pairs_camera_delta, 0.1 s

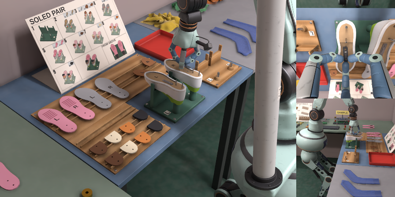R 122 -123 1342, -7 76 64, -94 17 -29, 10, tips 0 -14 133, 13 7 133, -10 6 132. Base. Camera 849, 1 -79 -61

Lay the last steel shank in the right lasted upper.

position x=+1 y=+3 z=+2 rotation rx=+0.2 ry=+0.1 rz=-0.1 grip=-10 thumb thumb_x=+0 thumb_y=+4 thumb_z=-2 index index_x=-3 index_y=-4 index_z=-3 middle middle_x=+2 middle_y=-1 middle_z=-1 | base forward=+0 left=+0 turn_left=+0.0
